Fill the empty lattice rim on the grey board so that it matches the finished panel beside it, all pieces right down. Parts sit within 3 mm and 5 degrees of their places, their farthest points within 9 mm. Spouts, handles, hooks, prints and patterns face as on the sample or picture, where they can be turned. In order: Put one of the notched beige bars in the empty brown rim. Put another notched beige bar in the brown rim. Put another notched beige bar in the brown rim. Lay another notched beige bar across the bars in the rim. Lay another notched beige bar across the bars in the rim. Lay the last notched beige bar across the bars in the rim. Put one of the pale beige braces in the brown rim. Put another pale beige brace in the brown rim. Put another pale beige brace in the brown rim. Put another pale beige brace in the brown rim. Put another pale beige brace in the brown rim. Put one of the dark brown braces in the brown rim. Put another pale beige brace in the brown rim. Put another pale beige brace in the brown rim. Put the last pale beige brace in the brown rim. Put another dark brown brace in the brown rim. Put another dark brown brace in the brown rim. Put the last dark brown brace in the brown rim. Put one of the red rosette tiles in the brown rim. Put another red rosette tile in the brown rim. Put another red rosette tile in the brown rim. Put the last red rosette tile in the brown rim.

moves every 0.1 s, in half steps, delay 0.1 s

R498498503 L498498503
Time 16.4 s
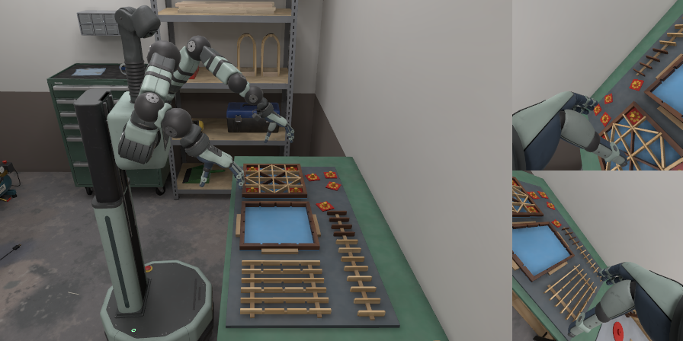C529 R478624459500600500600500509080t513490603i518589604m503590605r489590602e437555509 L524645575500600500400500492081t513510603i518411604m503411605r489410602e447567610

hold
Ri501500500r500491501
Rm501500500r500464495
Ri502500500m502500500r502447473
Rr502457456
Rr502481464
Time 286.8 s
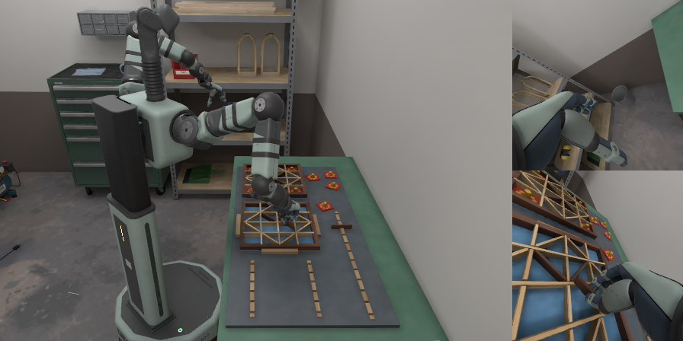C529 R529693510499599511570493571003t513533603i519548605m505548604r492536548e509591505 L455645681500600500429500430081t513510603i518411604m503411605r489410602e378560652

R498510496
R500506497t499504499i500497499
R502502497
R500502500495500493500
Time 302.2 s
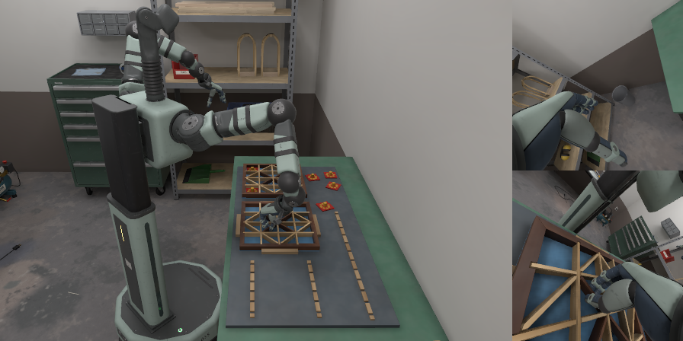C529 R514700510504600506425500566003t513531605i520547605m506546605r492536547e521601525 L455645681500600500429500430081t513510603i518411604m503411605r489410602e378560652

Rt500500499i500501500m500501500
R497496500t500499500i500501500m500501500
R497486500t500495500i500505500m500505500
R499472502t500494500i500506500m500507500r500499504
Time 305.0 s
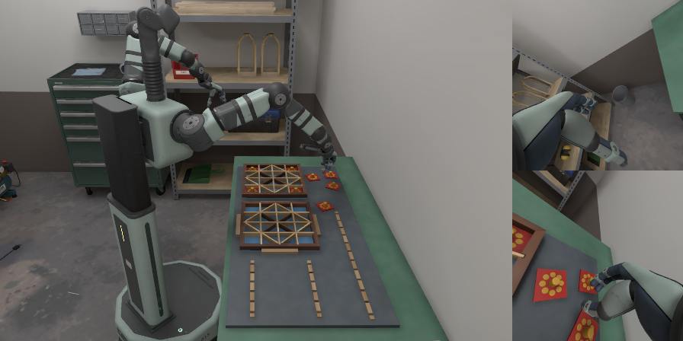C529 R579690603501600500557500582025t513520604i520558605m506558605r492534555e518596556 L455645681500600500429500430081t513510603i518411604m503411605r489410602e378560652

R532514546500522500500
R518518525498514499500
R507514511
R500510503500502500500
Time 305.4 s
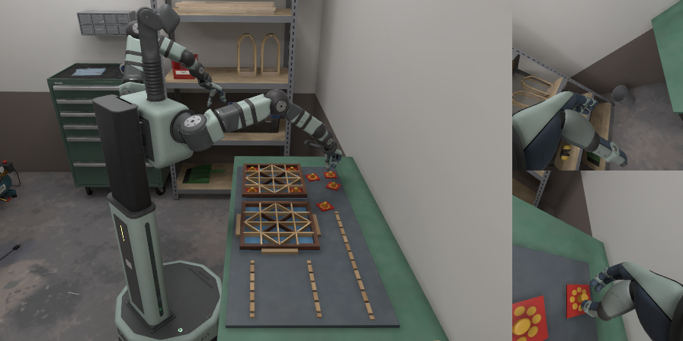C529 R585694612500600500569500572025t513520604i520558605m506558605r492534555e519605564 L455645681500600500429500430081t513510603i518411604m503411605r489410602e378560652

hold
R498500499
hold
hold
hold
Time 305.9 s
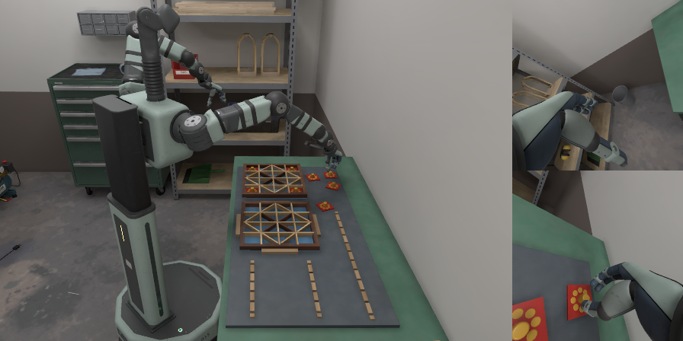C529 R585695613500600500569500572025t513520604i520558605m506558605r492534555e519606565 L455645681500600500429500430081t513510603i518411604m503411605r489410602e378560652

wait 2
R498506496501500498500
R497514495504500498500
R497518495
R498516496t500501500i500499500m500498500
R498512499t500503500
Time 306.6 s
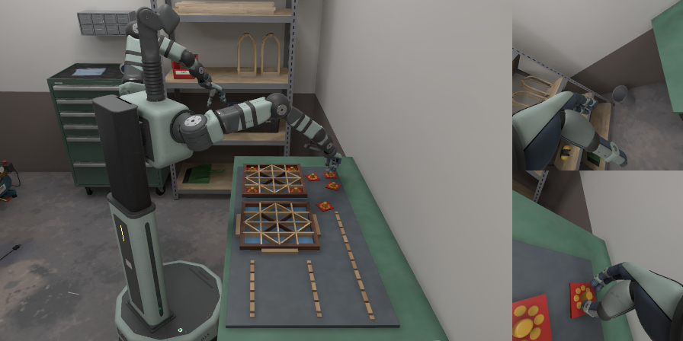C529 R585698612500600502569499572025t513520604i520558605m506558605r492534555e519608564 L455645681500600500429500430081t513510603i518411604m503411605r489410602e378560652

R497508500t500507499i500497499m500497499r500500498
Rt500501500i500499500m499500500r500500501
Rr500500501
Rt500499501m500499501r500500501
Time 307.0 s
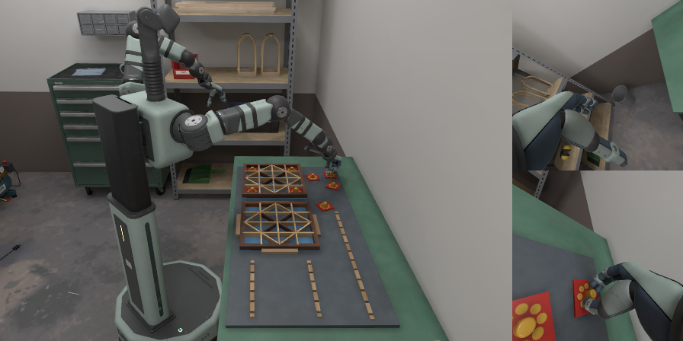C529 R585700612500600502569499572019t513524604i520556605m505556605r492534555e520610564 L455645681500600500429500430081t513510603i518411604m503411605r489410602e378560652

Rt500503500i500496500m500496500
Rt500504500m500495500
Rt500505500i500495500m500495500
Rt500504500i500495500m500495500
Rt500504500i500495500m500495500
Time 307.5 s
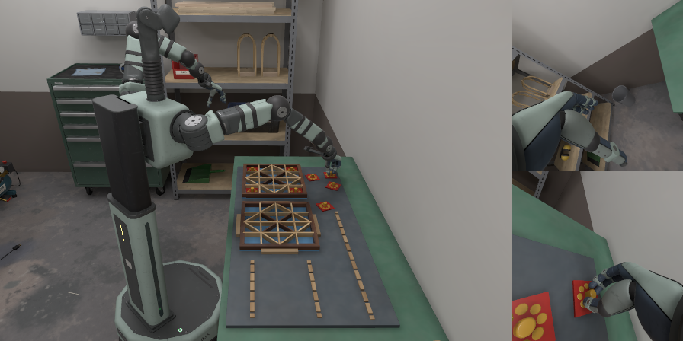C529 R585700612500600502569499572013t513527604i520553605m505552605r492534556e520610564 L455645681500600500429500430081t513510603i518411604m503411605r489410602e378560652

Rt500504500i500495500m500495500
Rt500501500i500499500m500499500
Rt500506498i499498499m500498498r500500499
Rt501508497i499498498m500497497r500500497
Rt501509497i499496499m500495498
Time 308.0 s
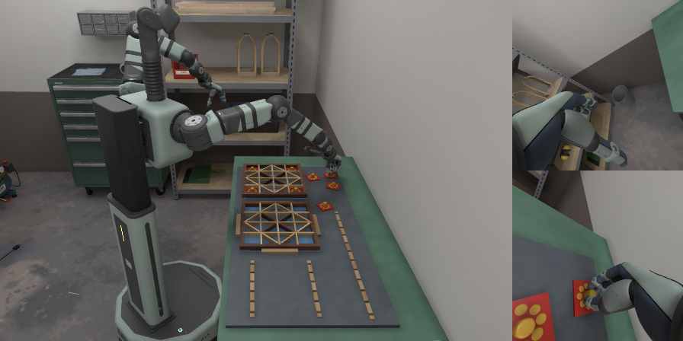C529 R585700612500600502569498572008t513528605i520549606m505549606r492534555e520610564 L455645681500600500429500430081t513510603i518411604m503411605r489410602e378560652

hold
Rt500507498i500495499r500500498
R498488499r500500498
R498478499
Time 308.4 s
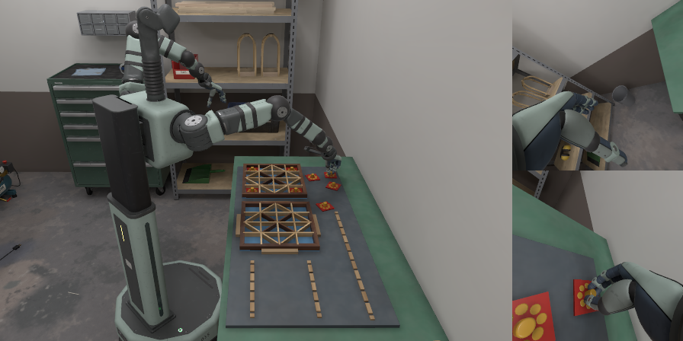C529 R585700612500600502569499572007t513529604i520549606m505549606r492534552e520610564 L455645681500600500429500430081t513510603i518411604m503411605r489410602e378560652

R496470499t500508498r500500498
R492468494
R482460475
R469458449502500504500r500501499
